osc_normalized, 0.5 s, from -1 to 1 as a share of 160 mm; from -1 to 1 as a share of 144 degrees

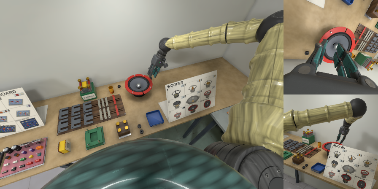R 747 -328 217, -1 33 -94, -3 94 33, 31. Base. Head -19 52. Camera 121 -26 844, 58 -20 -79, -33 -94 0

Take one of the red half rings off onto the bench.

[0.197, -0.125, -0.345, 0.012, 0.002, -0.001, 0.45, 0.000, 0.000, 0.000, 0.000, 0.000]
